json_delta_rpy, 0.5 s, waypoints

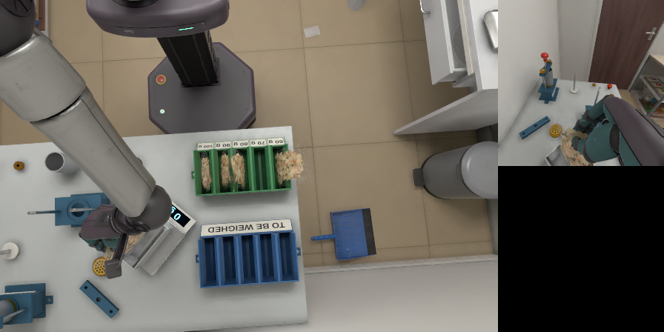R 601 -116 297, 47 -14 -87, -28 -96 0, 1, tips 15 38 124, 21 53 126, 4 54 125, -12 49 122, -28 50 110. Base. Camera 522 196 1037, -10 1 -99, 6 100 0

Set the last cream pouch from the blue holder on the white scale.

{"arm": {"position": {"x": 6.0, "y": -0.6, "z": -41.3}, "rotation": {"roll": 0.0, "pitch": 0.0, "yaw": 0.9}, "grip": 0.00, "thumb": {"thumb_x": 0.8, "thumb_y": 5.7, "thumb_z": -1.9}, "index": {"index_x": -0.7, "index_y": -5.0, "index_z": -1.6}, "middle": {"middle_x": 0.0, "middle_y": -0.4, "middle_z": -0.2}, "ring": {"ring_x": 0.1, "ring_y": -0.7, "ring_z": -0.3}, "little": {"little_x": 0.1, "little_y": 0.4, "little_z": 0.0}}, "base": {"forward": 0.0, "left": 0.2, "turn_left": 0.0}}
